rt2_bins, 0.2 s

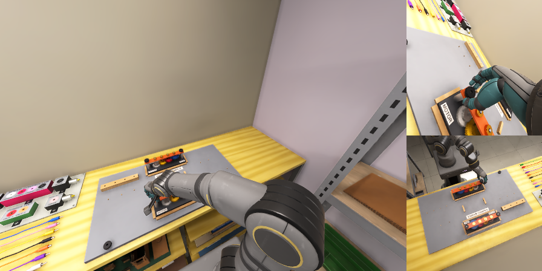R 405 169 95, 5 2 -100, 90 43 5, 30, tips 12 18 104, 20 61 105, 6 61 105. Base. Camera 20 122 625, 76 -35 -55, -42 -91 0

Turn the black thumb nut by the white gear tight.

0 128 128 128 128 128 128 184 129 131 128 128 124 128 128 125 128 128 128 128
